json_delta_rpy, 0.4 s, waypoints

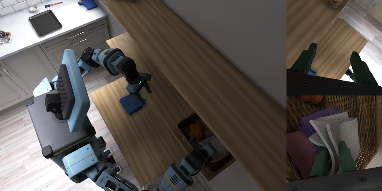R 578 -530 1233, 70 1 -71, 71 1 70, 21. L 417 -145 1391, 22 -44 -87, -90 -44 -1, 64. Base. Camera 158 -553 2236, 26 43 -87, 85 -53 -1

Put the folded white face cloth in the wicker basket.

{"right": {"position": {"x": -0.7, "y": 0.1, "z": 3.3}, "rotation": {"roll": -0.2, "pitch": 2.8, "yaw": -0.1}, "grip": 0.24}, "left": {"position": {"x": 0.2, "y": 0.1, "z": 0.1}}, "base": {"forward": -0.1, "left": -0.1, "turn_left": 0.0}}
